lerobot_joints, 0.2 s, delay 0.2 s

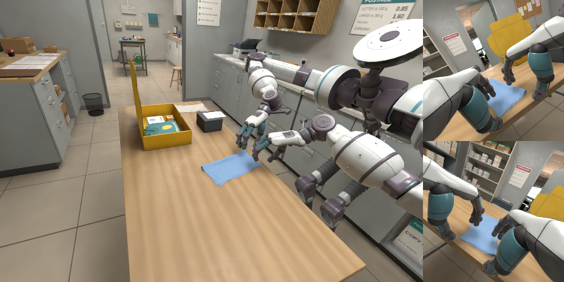R joints -41 121 68 134 33 -53 90, 675 -101 46, 24 23 -94, 94 20 29, 69, tips 21 13 153, 29 102 154, 6 105 154. L joints 104 45 -74 134 28 -75 78, 671 2 48, 28 -23 -93, -93 19 -33, 56, tips 21 -20 153, 30 -96 154, 5 -97 155. Torso joints 294. Base. Camera 1178 534 525, -37 -77 -52, -92 39 7
{"right_j1.pos": -41.0, "right_j2.pos": 121.4, "right_j3.pos": 68.1, "right_j4.pos": 134.4, "right_j5.pos": 33.1, "right_j6.pos": -52.7, "right_j7.pos": 89.6, "right_grip.pos": 58, "right_thumb_x.pos": 21.4, "right_thumb_y.pos": 13.4, "right_thumb_z.pos": 153.3, "right_index_x.pos": 29.5, "right_index_y.pos": 101.8, "right_index_z.pos": 154.4, "right_middle_x.pos": 6.1, "right_middle_y.pos": 104.6, "right_middle_z.pos": 154.4, "left_j1.pos": 103.9, "left_j2.pos": 45.2, "left_j3.pos": -73.7, "left_j4.pos": 133.7, "left_j5.pos": 28.1, "left_j6.pos": -75.4, "left_j7.pos": 77.5, "left_grip.pos": 47, "left_thumb_x.pos": 21.3, "left_thumb_y.pos": -19.7, "left_thumb_z.pos": 153.2, "left_index_x.pos": 29.8, "left_index_y.pos": -96.4, "left_index_z.pos": 154.4, "left_middle_x.pos": 5.3, "left_middle_y.pos": -96.7, "left_middle_z.pos": 154.6, "t1.pos": 294.4, "forward.pos": 0.0, "left.pos": 0.0, "turn_left.pos": 0.0}

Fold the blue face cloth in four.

{"right_j1.pos": -43.8, "right_j2.pos": 121.1, "right_j3.pos": 68.6, "right_j4.pos": 135.2, "right_j5.pos": 28.6, "right_j6.pos": -53.5, "right_j7.pos": 91.2, "right_grip.pos": 58, "right_thumb_x.pos": 21.3, "right_thumb_y.pos": 13.0, "right_thumb_z.pos": 153.3, "right_index_x.pos": 29.5, "right_index_y.pos": 100.7, "right_index_z.pos": 154.4, "right_middle_x.pos": 5.9, "right_middle_y.pos": 102.3, "right_middle_z.pos": 154.4, "left_j1.pos": 102.7, "left_j2.pos": 43.1, "left_j3.pos": -75.5, "left_j4.pos": 133.5, "left_j5.pos": 23.7, "left_j6.pos": -76.2, "left_j7.pos": 79.0, "left_grip.pos": 48, "left_thumb_x.pos": 21.4, "left_thumb_y.pos": -20.2, "left_thumb_z.pos": 153.2, "left_index_x.pos": 29.8, "left_index_y.pos": -96.6, "left_index_z.pos": 154.4, "left_middle_x.pos": 5.3, "left_middle_y.pos": -95.7, "left_middle_z.pos": 154.6, "t1.pos": 293.9, "forward.pos": 0.1, "left.pos": 0.0, "turn_left.pos": 0.0}
